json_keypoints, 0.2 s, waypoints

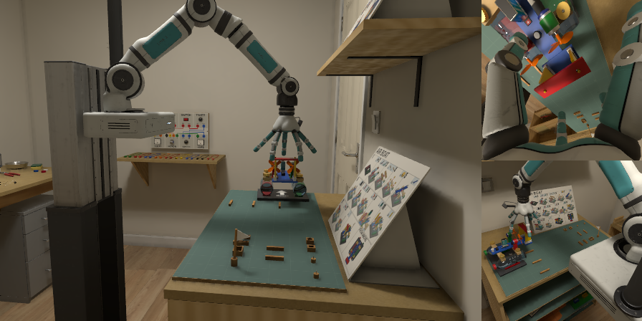R 609 166 1067, 0 -1 -100, 6 -100 1, 157, tips 0 -87 147, 113 -36 129, 50 70 148, -51 70 148, -113 -37 129. Base. Camera 600 -1149 1245, -12 98 -15, 99 12 1
{"arm": {"points": [609.7, 167.7, 1187.3, 604.0, 254.3, 1066.0, 614.4, 77.6, 1068.6], "thumb": [0.0, -87.5, 147.5], "index": [112.5, -36.3, 129.3], "middle": [50.3, 69.5, 147.9], "ring": [-50.6, 69.8, 147.9], "little": [-112.5, -36.8, 129.5]}, "base": [0.0, 0.0, 0.000]}

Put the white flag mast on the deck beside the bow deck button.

{"arm": {"points": [609.6, 167.7, 1187.4, 603.9, 254.8, 1066.1, 614.4, 77.1, 1068.6], "thumb": [0.0, -90.2, 146.6], "index": [112.6, -36.4, 129.2], "middle": [52.6, 73.1, 146.4], "ring": [-52.9, 73.2, 146.6], "little": [-112.5, -36.9, 129.6]}, "base": [0.2, 0.4, 0.001]}
